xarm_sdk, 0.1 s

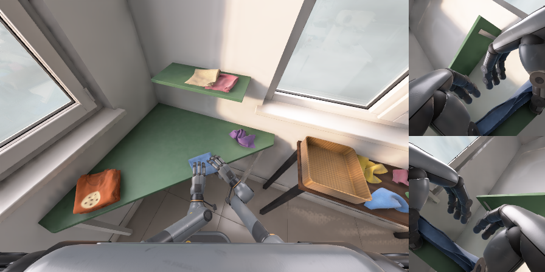R 491 -46 808, 65 59 -48, 35 32 88, 71, tips 17 3 124, 27 90 124, 6 90 125, -16 90 121. L 462 20 811, 88 4 -48, -48 7 -88, 70, tips 17 -4 124, 27 -90 125, 6 -90 125, -16 -91 121. Base. Head 0 50. Camera 127 0 1522, 64 0 -77, 0 -100 0
right.set_servo_cartesian([491.1, -45.8, 808.5, 118.6, 0.0, 132.5])
right.set_gripper_position(625)
right.move_thumb(17.0, 3.0, 123.9)
right.move_index(27.5, 89.8, 124.5)
right.move_middle(5.6, 90.5, 124.7)
right.move_ring(-16.5, 90.4, 121.3)
left.set_servo_cartesian([461.6, 20.3, 810.9, -118.5, 4.4, -89.7])
left.set_gripper_position(617)
left.move_thumb(16.6, -3.6, 123.8)
left.move_index(27.5, -89.7, 124.5)
left.move_middle(5.6, -89.8, 125.0)
left.move_ring(-16.5, -90.5, 121.2)
base.move(0.0, 0.0, 0.0)
head.move(0.1, 50.5)

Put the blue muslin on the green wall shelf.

right.set_servo_cartesian([491.1, -47.8, 807.4, 118.6, 0.0, 132.5])
right.set_gripper_position(541)
right.move_thumb(17.0, 7.0, 123.9)
right.move_index(26.5, 83.9, 124.5)
right.move_middle(5.6, 85.5, 124.7)
right.move_ring(-16.5, 86.4, 121.3)
left.set_servo_cartesian([460.0, 20.3, 810.3, -118.5, 4.4, -89.7])
left.set_gripper_position(533)
left.move_thumb(16.6, -7.6, 123.8)
left.move_index(26.5, -83.8, 124.5)
left.move_middle(5.6, -84.9, 125.0)
left.move_ring(-16.5, -85.6, 121.2)
